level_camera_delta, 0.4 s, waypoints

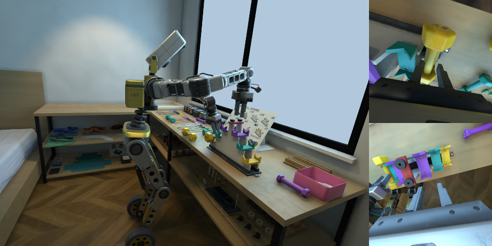R 303 179 945, 0 100 0, 39 0 -92, 35. L 239 349 1164, 33 94 4, -43 11 90, 32. Base. Camera 471, 2 25 97, 100 -8 0

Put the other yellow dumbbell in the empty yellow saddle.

R500500501 L487466536500500504500
